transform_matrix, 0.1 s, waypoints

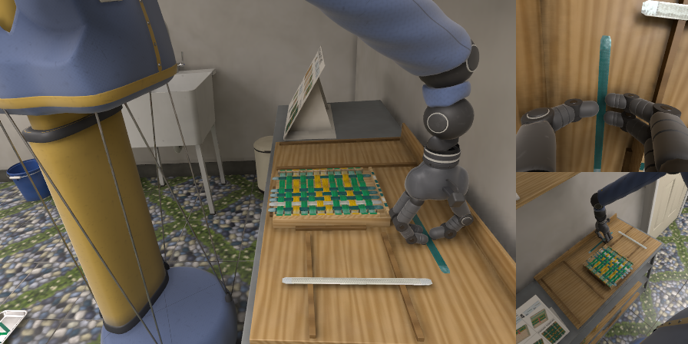R 889 -138 14, 0 1 -100, -96 -28 0, 8, tips 0 -16 158, 15 14 160, -15 14 160. Base. Camera 797 -789 499, -34 82 -46, 94 34 -9
matrix: 0.283 -0.959 -0.004 0.889 -0.959 -0.283 0.010 -0.138 -0.011 0.001 -1.000 0.014; gripper: 0.008; thumb: 0.000 -0.016 0.158; index: 0.015 0.014 0.160; middle: -0.015 0.014 0.160
base: 0.000 0.000 0.000

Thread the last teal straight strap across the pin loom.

matrix: 0.282 -0.959 -0.006 0.889 -0.959 -0.282 0.010 -0.138 -0.011 0.003 -1.000 0.013; gripper: 0.000; thumb: 0.000 -0.013 0.156; index: 0.015 0.012 0.158; middle: -0.015 0.011 0.158
base: 0.000 0.000 -0.001
